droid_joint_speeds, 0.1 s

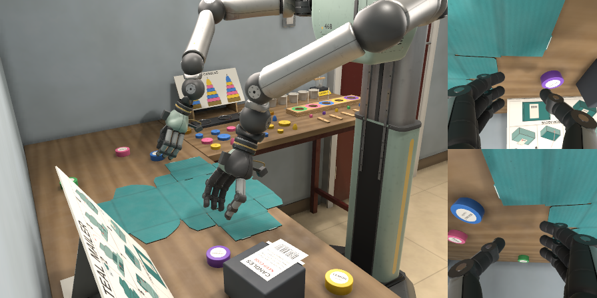R joints 89 35 -123 89 -44 -29 54, 663 -264 78, 50 -14 -86, 9 99 -11, 52, tips 0 -36 145, 23 34 146, 0 34 146, -23 34 146. L joints 85 28 -116 85 -50 -31 54, 674 194 78, 50 12 -86, -4 99 11, 53, tips 0 36 145, 23 -35 146, 0 -35 146, -23 -35 146. Torso joints 835. Base. Camera 1042 947 566, -42 -83 -37, -88 47 -5

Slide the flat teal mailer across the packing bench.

[-0.25, -0.12, -0.06, -0.33, 0.38, -0.09, -0.19, 0.58, 0.000, 0.000, 0.000, 0.000, 0.000, 0.000, 0.000, 0.000, 0.000, 0.000, 0.000, 0.000, -0.22, -0.14, -0.12, -0.32, 0.42, -0.17, -0.22, 0.58, 0.000, 0.000, 0.000, 0.000, 0.000, 0.000, 0.000, 0.000, 0.000, 0.000, 0.000, 0.000, 0.005, 0.000, 0.000, 0.00]
